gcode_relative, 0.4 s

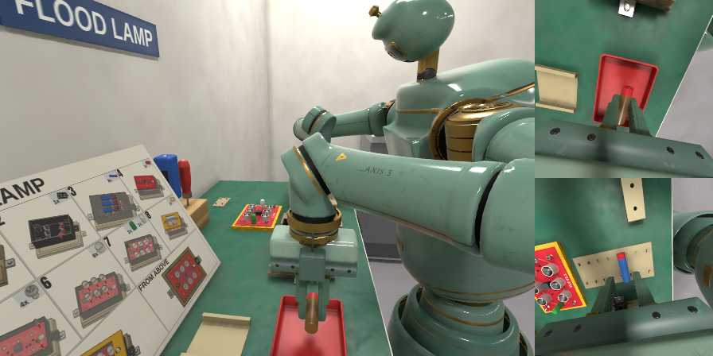R 365 -77 848, -1 1 -100, -100 -1 1, 32. L 371 359 836, 1 -2 -100, -100 1 -1, 17. Base. Camera 364 729 1137, 17 -95 -27, -99 -17 -3

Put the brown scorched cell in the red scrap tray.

T1 G91 G1 X-0.2 Y-0.3 Z-3.6 A0.0 B0.2 C-0.2 S32.0
T2 G91 G1 X0.0 Y0.0 Z0.0 A0.0 B0.0 C0.0 S0.0
